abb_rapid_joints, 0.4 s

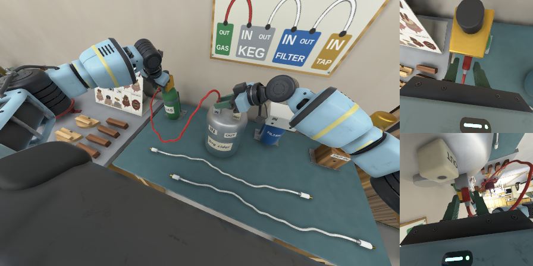R joints 100 15 -75 78 99 -46 151, 584 109 287, 14 82 -55, -99 16 -1, 34. L joints 108 52 -83 82 62 -81 27, 640 426 242, 37 26 -89, -2 -96 -28, 34. Torso joints 438. Base. Camera 168 28 605, 60 23 -77, 37 -93 0
T_ROB_R: MoveAbsJ [99.7,15.3,-74.9,77.8,98.8,-45.8,150.6], vmax, fine, tool0;
T_ROB_R: g_MoveTo 33.6;
T_ROB_L: MoveAbsJ [107.7,52.3,-82.9,81.8,62.1,-80.8,26.6], vmax, fine, tool0;
T_ROB_L: g_MoveTo 33.6;
Set_torso [438.3];
Set_base [0.0,0.0,0.0];

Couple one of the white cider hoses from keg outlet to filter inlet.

T_ROB_R: MoveAbsJ [102.2,20.7,-75.0,83.6,98.3,-50.2,153.0], vmax, fine, tool0;
T_ROB_L: MoveAbsJ [110.1,54.3,-81.9,87.1,64.4,-85.8,23.8], vmax, fine, tool0;
Set_base [0.1,0.0,0.0];
